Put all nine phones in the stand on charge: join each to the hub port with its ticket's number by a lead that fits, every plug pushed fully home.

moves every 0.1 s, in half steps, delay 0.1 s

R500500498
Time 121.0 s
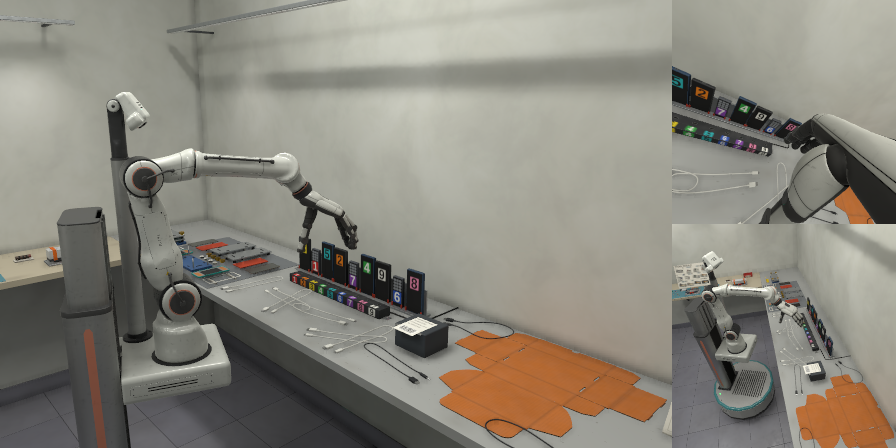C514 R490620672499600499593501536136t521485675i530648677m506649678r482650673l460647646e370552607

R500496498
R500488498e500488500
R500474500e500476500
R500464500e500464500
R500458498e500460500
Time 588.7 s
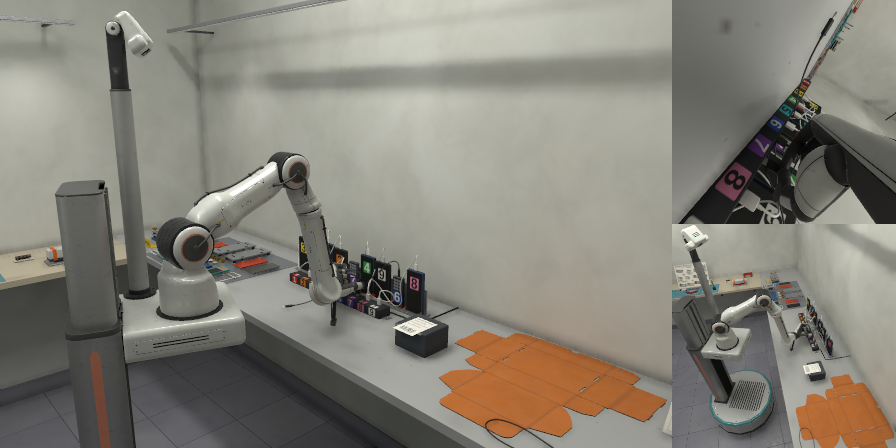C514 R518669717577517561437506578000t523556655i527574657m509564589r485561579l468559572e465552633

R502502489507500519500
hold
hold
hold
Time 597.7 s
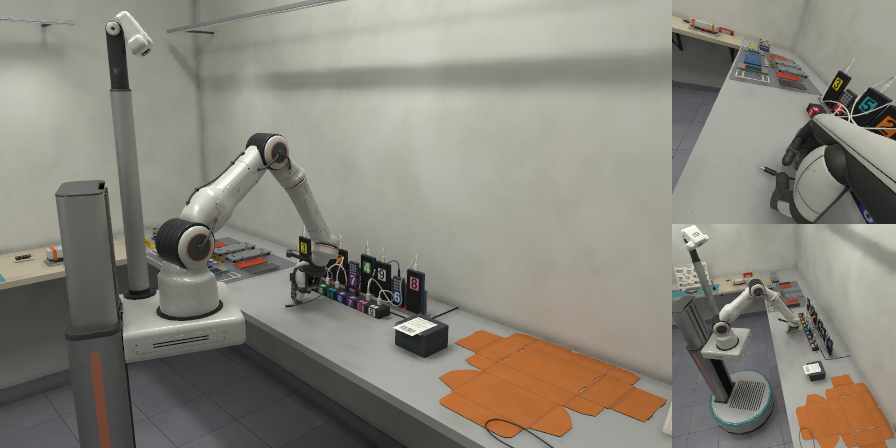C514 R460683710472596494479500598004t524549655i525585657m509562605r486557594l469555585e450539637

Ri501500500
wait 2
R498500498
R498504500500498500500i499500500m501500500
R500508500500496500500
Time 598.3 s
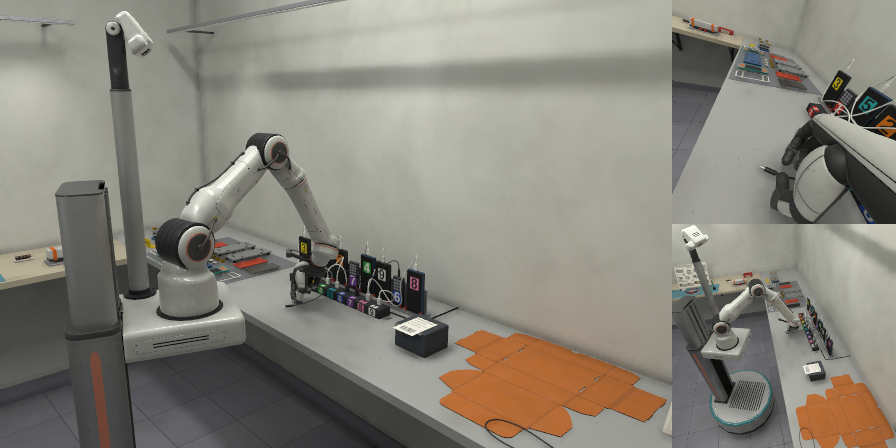C514 R460684709472596494479500598004t524549655i526585657m508562605r486557594l469555585e450539637

R500508500500494500500
R500508500500494500500
R500506500500494500500
R500508500
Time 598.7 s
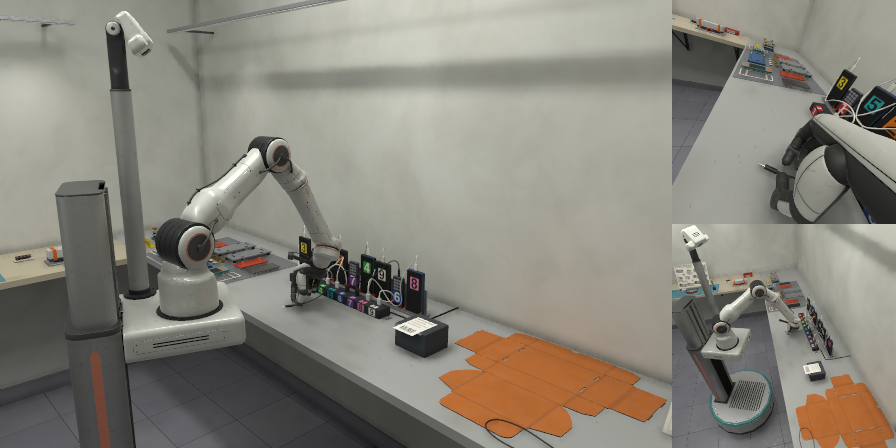C514 R460686710472596492475500597004t524549655i525585657m509562605r486557594l469555585e451541638

R500508498
R500508498
R500506498
R500506498
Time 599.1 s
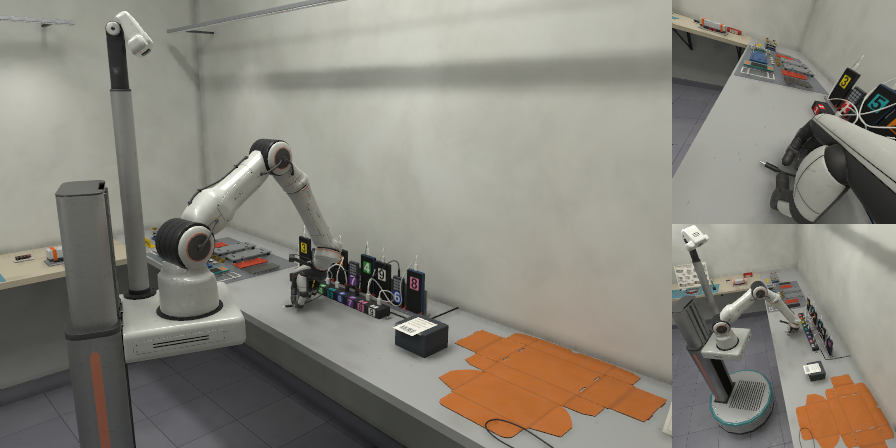C514 R460688710472596492474500596004t524549655i525585657m509562605r486557594l469555585e452543639

R500506498
R500508498
R498498498
hold
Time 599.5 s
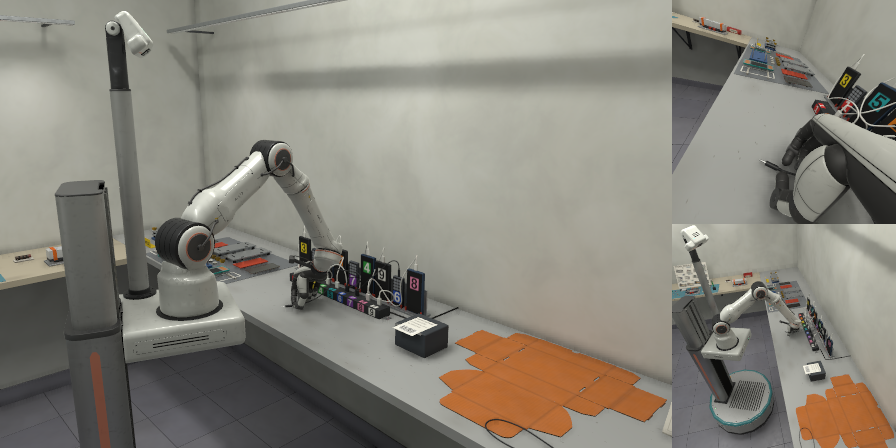C514 R460689710472596492474500596003t525549654i525585656m509562605r486557594l469555585e453544640

hold
R499498496
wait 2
Rt500504500i501495500
hold
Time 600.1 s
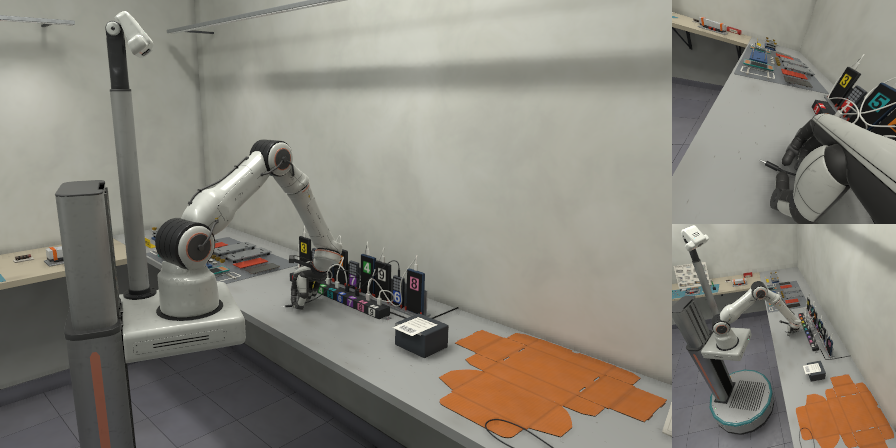C514 R460689710472596492474500596003t524549655i525585657m509562605r486557594l469555585e452544640

Rt500504500i500495500
Rt500503500i500495500
Rt500503500i500495500
Rt500503500i501495500
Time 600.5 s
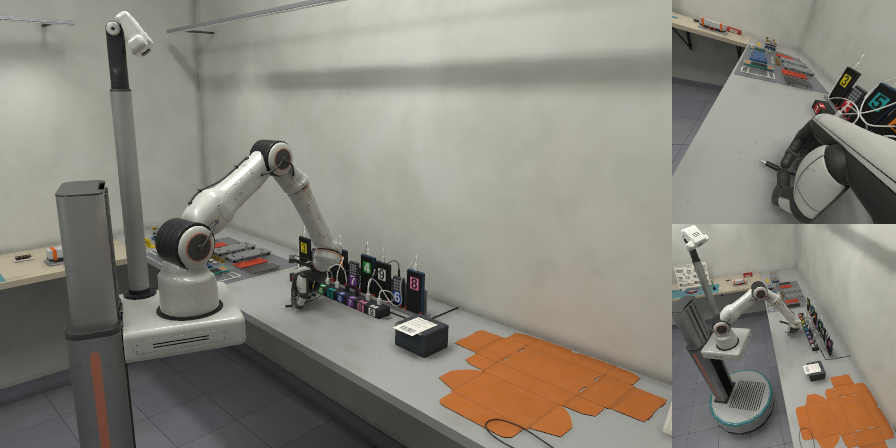C514 R460689710472596492474500596000t525554655i526578657m509561605r486557594l469555585e452544640

Rt500504500
Rt500504500i501496499
Rt500501499r500500499
Rt500503498i500495497m500500498r500501497l501501497
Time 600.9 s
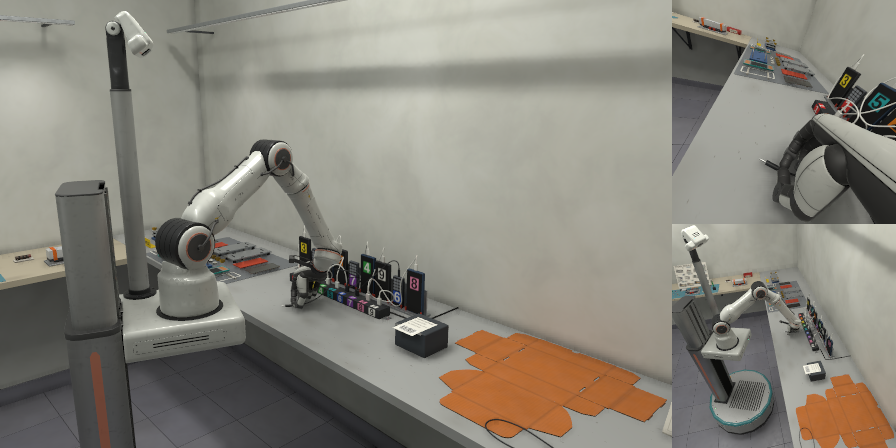C514 R460689710472596492474500596000t525557655i527575657m509561605r486557594l469555585e452544639

Rm500500496r500500496l501501496
Rt501505498i501495498m500500495r500500496
Ri501494497m500500495r500500496l501501496
Rt501504498i501495498m500500495r500500496
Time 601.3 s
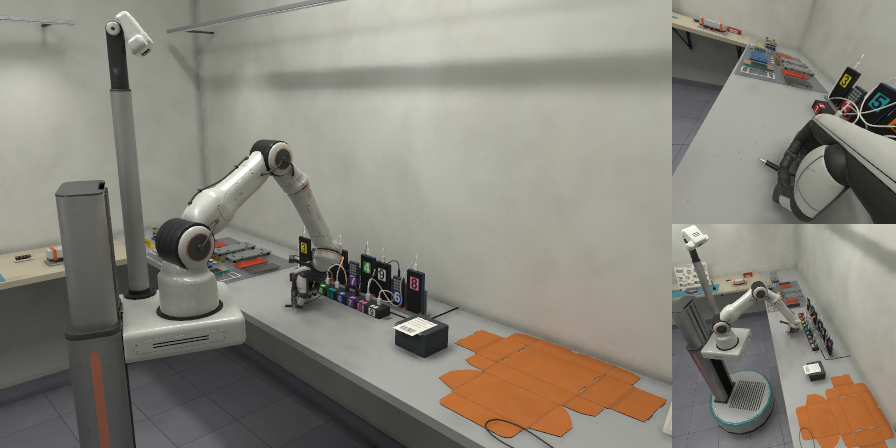C514 R460689710472596492474500596000t525556655i527574657m509562600r486557590l470556581e452544639

Rm500500496r500501496l501501497
Rm500500496r500501496l500501497
Rm500500496r500501496l500501497
R500488498
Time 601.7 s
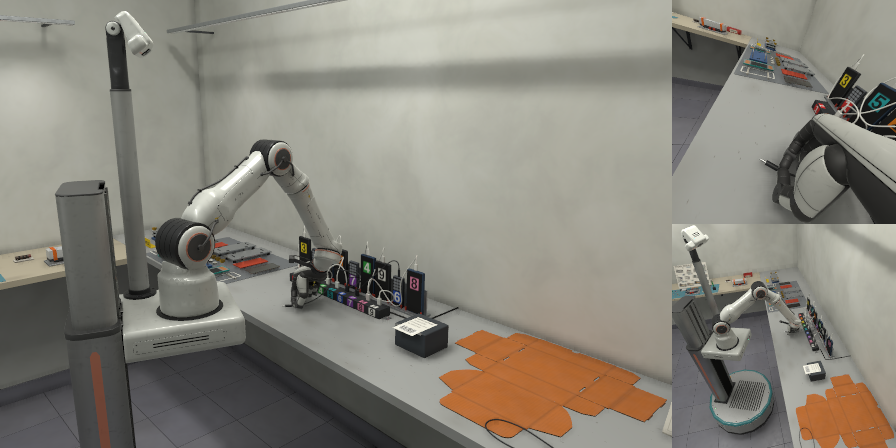C514 R460689710472596492474500596000t525556655i527574657m509562594r486558584l470558576e452544640

R500472498m500501497r500501497l500501498
R504450501504500497500
R513430506509498491500m500501498r499502498
R529426516513496482500t501506497i501495497m500501499l500500499
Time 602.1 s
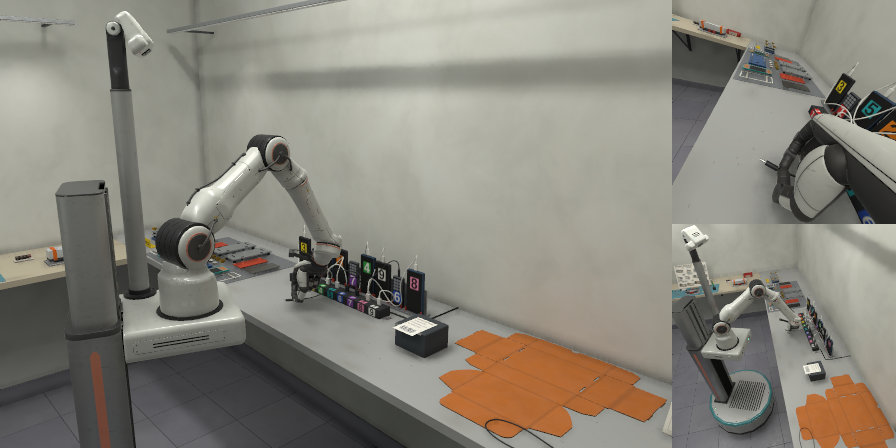C514 R461681711473596494474499596000t525556655i527574657m509563591r486559581l469559574e451540637

R547430529522494472500t501507497i501494496m500501499r499502499
R559440537525492466500t501506497i501495497m500501499r500502499
R563446541524492460500t501505497r500501499
R563448541524492458500t501506497i501494497
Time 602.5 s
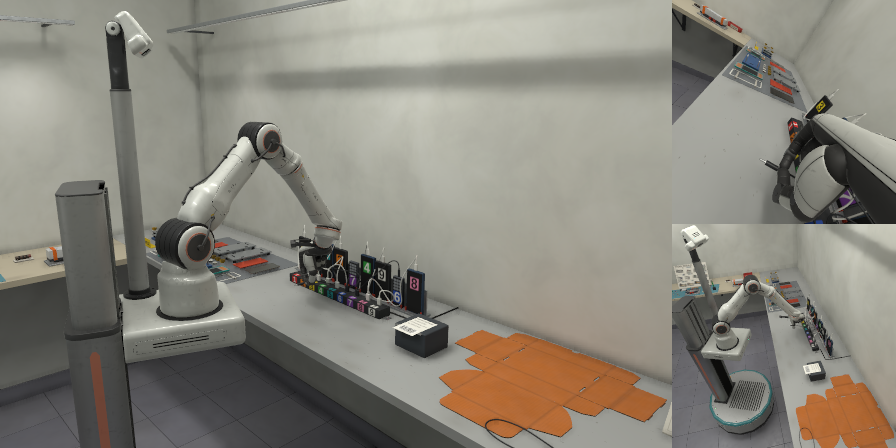C514 R473668719495599509468490594000t525556655i527574657m509564589r486561580l469559573e446531632

R563448541522490458500t501507497i501493496
R568448544519490456500t501508496
R568448544517492455500t501509496i502492495
R566448544515492455500t501510495i502491494
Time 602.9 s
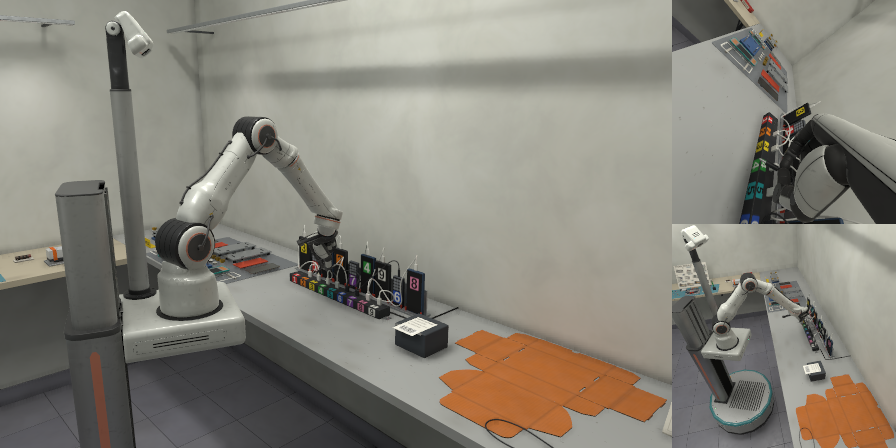C514 R489657729525594524457488590000t524556655i527574657m509564589r486561580l469559573e443527629

R568448544511492454500l500501499
R570450546509492454500
R566454544507490456500
R561466543506492459500i502491495
